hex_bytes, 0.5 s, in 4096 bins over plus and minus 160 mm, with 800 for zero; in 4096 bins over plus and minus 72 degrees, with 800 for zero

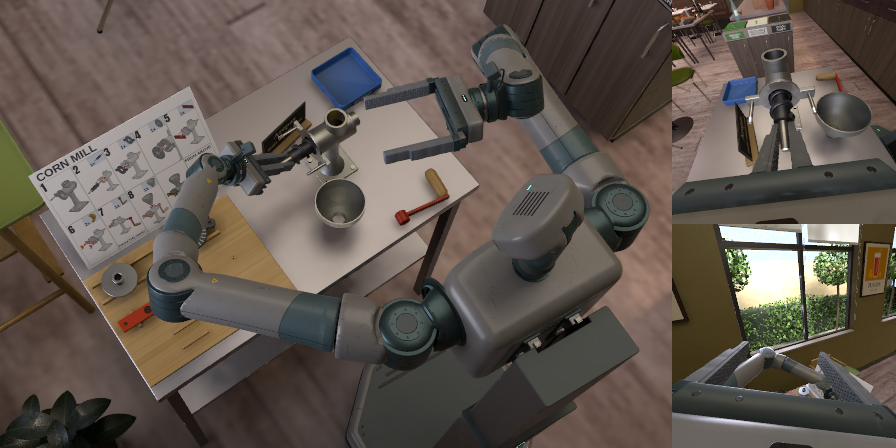R 123 1239 741, -97 9 -24, -21 27 94, 128. L -58 1750 947, 63 62 46, 58 0 -81, 16. Camera 1920, 3 91 41, 100 -4 0

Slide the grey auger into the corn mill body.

7FF80480D80080080000083D7F88128037B6805FF8
